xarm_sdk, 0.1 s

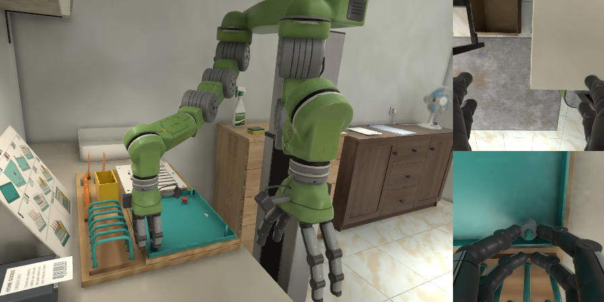R 510 218 830, -1 -1 -100, 1 100 -1, 15, tips 19 -15 147, 18 16 147, -18 10 144, -18 -9 145. L 339 561 963, 0 0 -100, 0 -100 0, 126, tips 18 74 147, 18 -74 147, -18 -74 147, -18 74 147. Base. Camera 653 882 1274, -45 -85 -28, -89 45 7
right.set_servo_cartesian([509.9, 218.0, 830.0, -179.7, -0.7, 179.6])
right.set_gripper_position(101)
right.move_thumb(18.7, -14.9, 146.6)
right.move_index(18.4, 16.1, 146.6)
right.move_middle(-18.4, 9.7, 144.4)
right.move_ring(-18.4, -9.5, 144.9)
left.set_servo_cartesian([339.1, 560.5, 963.3, 180.0, 0.0, 0.0])
left.set_gripper_position(850)
left.move_thumb(18.4, 74.0, 146.6)
left.move_index(18.4, -74.1, 146.5)
left.move_middle(-18.4, -74.1, 146.5)
left.move_ring(-18.4, 74.1, 146.5)
base.move(0.0, 0.0, 0.0)

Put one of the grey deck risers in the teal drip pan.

right.set_servo_cartesian([510.2, 218.1, 829.8, -179.7, -0.7, 179.6])
right.set_gripper_position(0)
right.move_thumb(19.0, -9.8, 144.5)
right.move_index(18.4, 9.2, 144.7)
right.move_middle(-18.4, 9.1, 144.1)
right.move_ring(-18.4, -8.9, 145.1)
left.set_servo_cartesian([339.2, 560.7, 963.1, 180.0, 0.0, 0.0])
